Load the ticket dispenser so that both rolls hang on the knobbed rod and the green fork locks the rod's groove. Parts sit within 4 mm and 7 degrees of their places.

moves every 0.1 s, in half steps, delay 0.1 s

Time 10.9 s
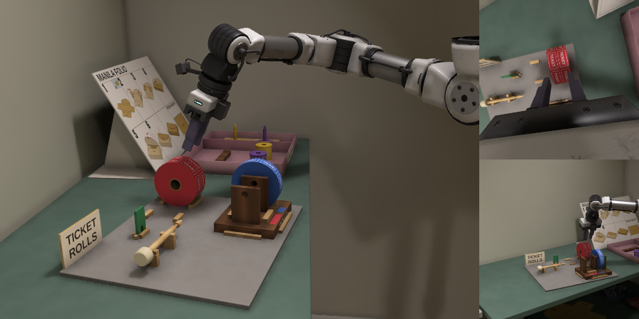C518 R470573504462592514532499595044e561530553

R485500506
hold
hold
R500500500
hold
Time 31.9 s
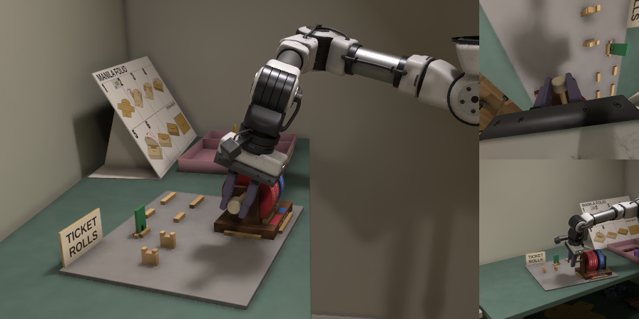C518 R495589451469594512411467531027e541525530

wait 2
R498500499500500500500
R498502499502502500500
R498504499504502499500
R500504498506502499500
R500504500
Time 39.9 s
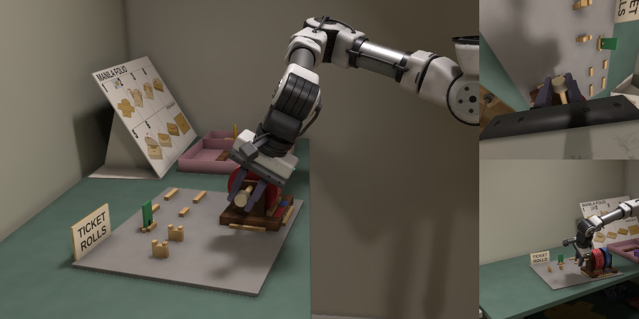C518 R498589461453586522418449525027e546520534

R500500506510500532500
R500502506510500531500
R500502506509500527500
R499504504503502503500
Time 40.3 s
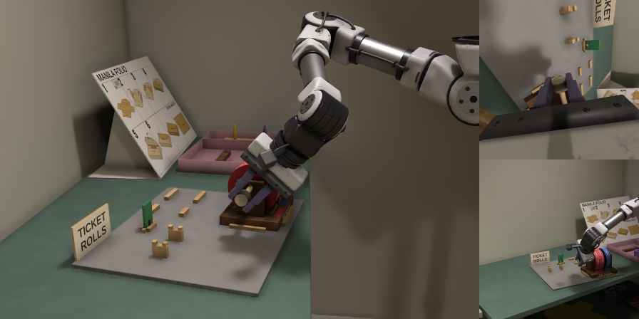C518 R497589462435572526431430521027e544517531

R501506504495502479500
R503506505489502466500
R503506505489500464500
R503504503489500464500
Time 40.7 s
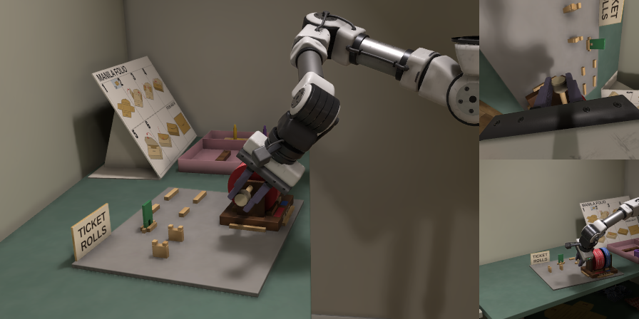C518 R498589462450584522420445525027e546519534

R503504503489500464500
R505504503489500464500
R505504503489500464500
R505504503487500464500
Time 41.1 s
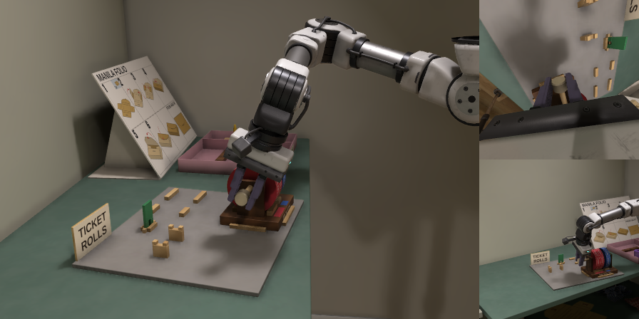C518 R498590462473595515409470528027e547522537

R505502503488500462500
R505502503488500462500
R503502503489500464500
R502502501489500464500
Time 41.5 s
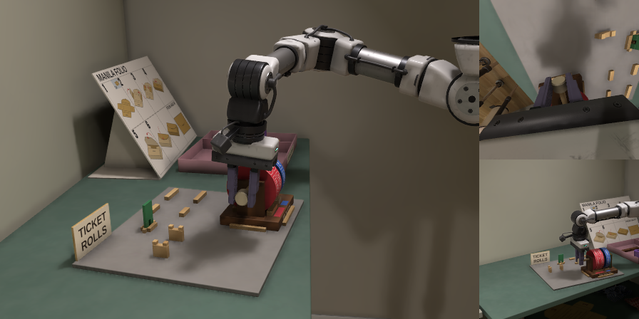C518 R499590462499600507405497530027e545527536

R502502501490500468500
R500502502496500491500
R499502504504500516500
R499502504510500531500
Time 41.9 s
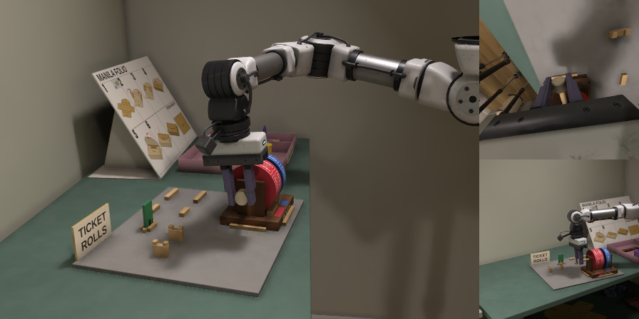C518 R500590462507600504405505530027e544529536

R497502505512500532500
R497502505512500532500
R497502505512500532500
R499502504512500532500
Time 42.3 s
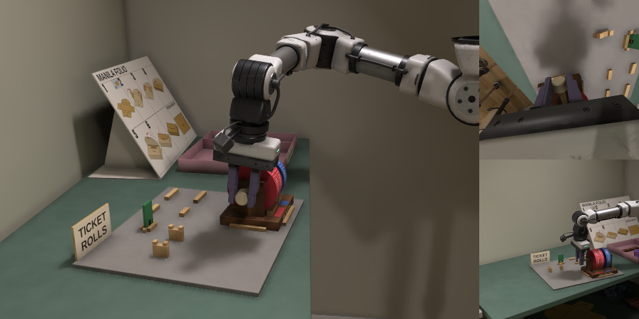C518 R499590463484598511406481530027e547524537

R499502504511500528500e507484504
R499502504506500517500
hold
hold
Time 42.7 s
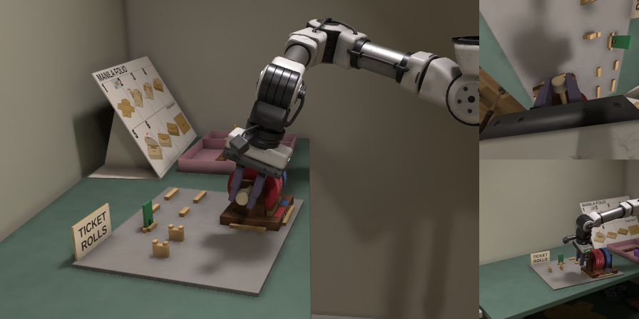C518 R499589463471594515410468528027e548522537

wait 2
R499502504506500517500
R497502505512500532500
R498502507516500539500
R498502507514500538500
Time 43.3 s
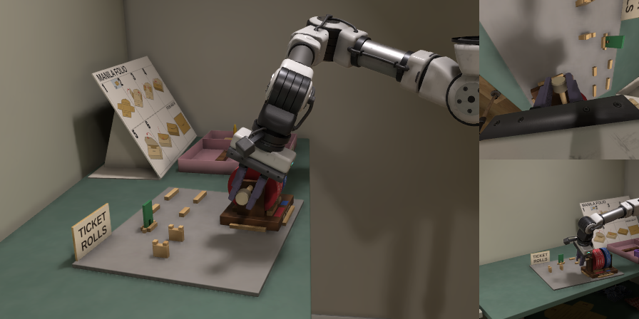C518 R498589463457588519415454526027e548518536

R498502507514500538500
R498502507514500538500
R499502504514502538500
R499502504513502534500
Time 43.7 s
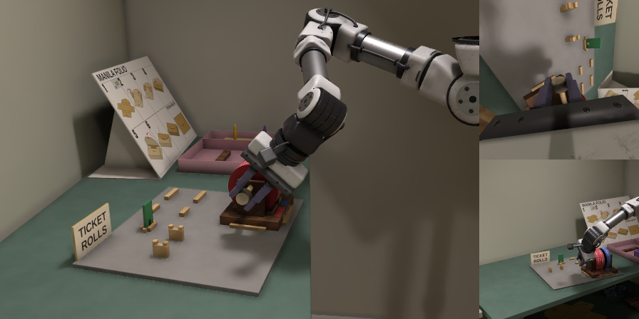C518 R498589463435571526431430520027e545516531

R501504504504500507500
R503504503493502479500
R503506505486502462500
R503506503488500460500
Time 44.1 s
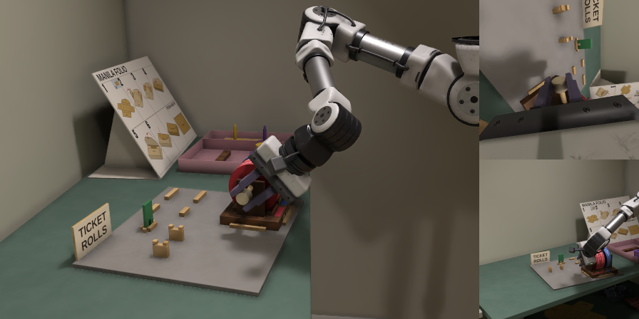C518 R498589464435571526432430521027e546515533

R503506503488500460500
R503504503488500460500
R505504503488500460500
R505504503488500460500
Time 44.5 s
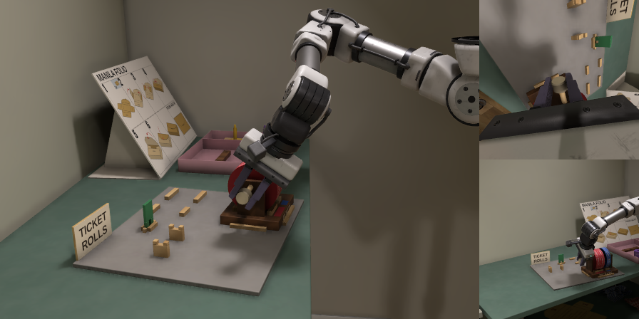C518 R499589464457588519415454526027e549518537

R505504503488500460500
R505504503488500462500
R505504503488500462500
R504502501488500460500
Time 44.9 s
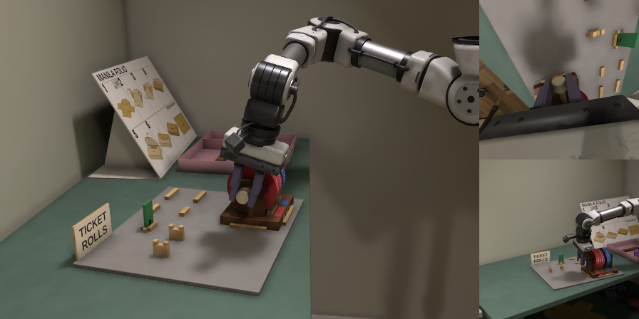C518 R499590464483598511406480529027e548522538

R502502501488500460500
R502502501486500460500
R502502501486500462500
R502502501489500466500
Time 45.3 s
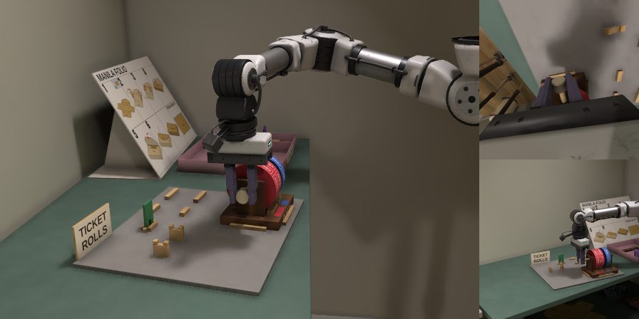C518 R500590464512599502405510530027e544529536

R500502502498500492500
R499502504507500521500
R497502505512498538500e519478518
R497502505514500538500
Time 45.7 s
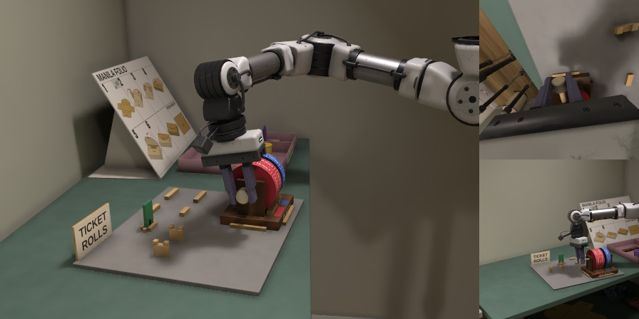C518 R500590464512599502405510530027e546527537

R497502505514500538500
R497502505514500540500
R497502505514500540500
R497502505514500538500
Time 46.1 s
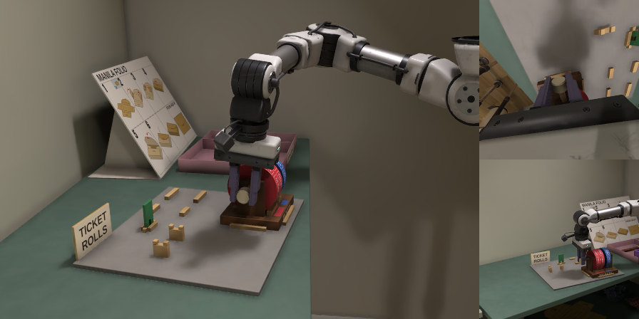C518 R500590464484598511406481529027e549521539

R497502505514500538500
R498502507514500538500
R498502507514500540500
R498502507514500538500e494488485
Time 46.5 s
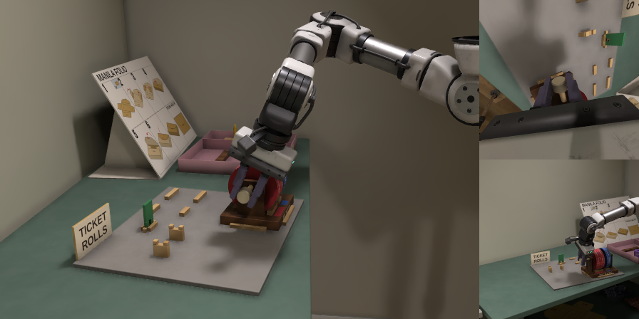C518 R499589465458589519415454526027e550516537

R498502507514500538500e485520489
R498502507514502538500e479532489
R497502505514502540500
R499502504513502534500
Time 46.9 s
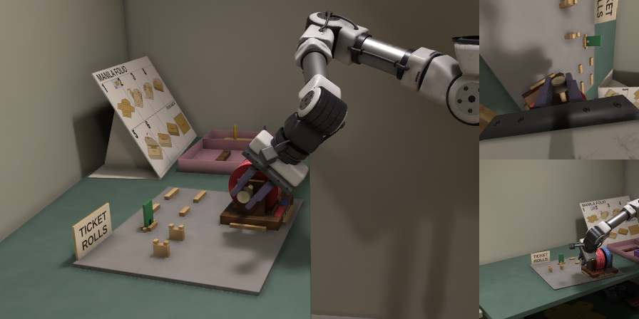C518 R498589465435571526432430521027e546519535

R501504504504500507500
R503506503492502477500
R503506503486502462500
R503506503488500460500
